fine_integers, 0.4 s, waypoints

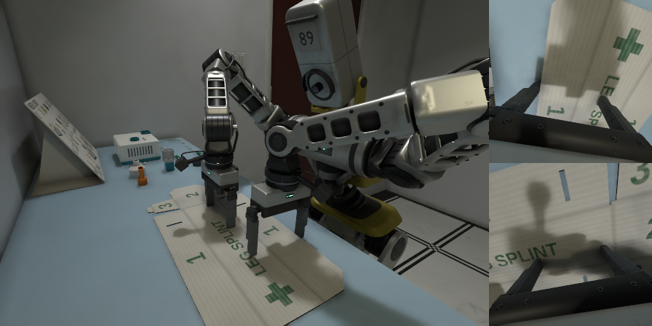R 396 -32 15, 2 0 -100, -6 -100 0, 109. L 357 141 20, 5 -1 -100, 100 -4 5, 110. Base. Camera 664 487 344, -52 -79 -33, -83 55 0
39616,-3210,1457,31401,-925,240,10941,35703,14068,2030,22331,21559,444,11000,0,0,0

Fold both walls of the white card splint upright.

39443,-3302,-644,31364,-543,33,11000,36700,14077,4003,22215,21515,561,11000,-13,-2,0
